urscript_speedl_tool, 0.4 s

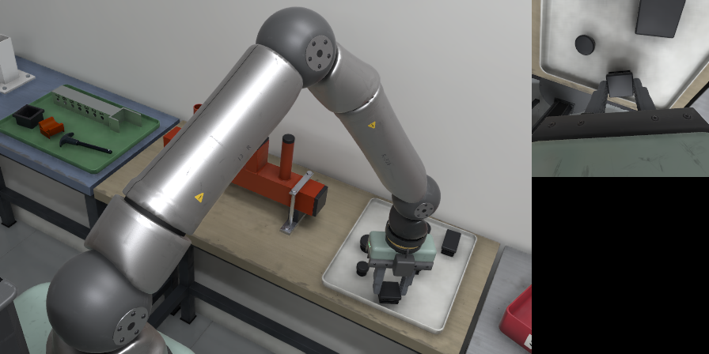R 281 842 741, 0 100 0, 100 0 -2, 39. Base. Camera 882, 4 63 78, 100 -6 0

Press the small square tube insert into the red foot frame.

speedl(in_tool([0.073, -0.106, -0.117, 0.01, -0.02, 0.18]), a=5)
rq_move(193)
set_base([0.000, 0.000, 0.000])
